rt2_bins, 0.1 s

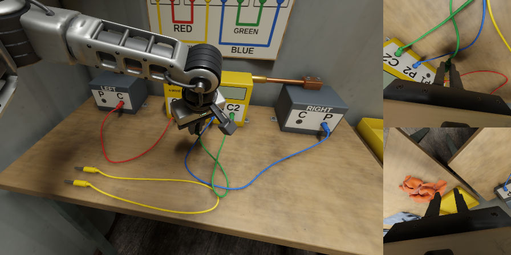R 306 -402 183, 34 -17 -93, 43 90 -1, 32. L 464 130 84, 34 15 -93, -68 72 -13, 12. Base. Head 18 41. Camera 120 27 395, 72 24 -65, 31 -95 0

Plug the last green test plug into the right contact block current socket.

0 128 128 128 128 128 128 182 134 110 128 123 126 118 254 128 128 128 128 128
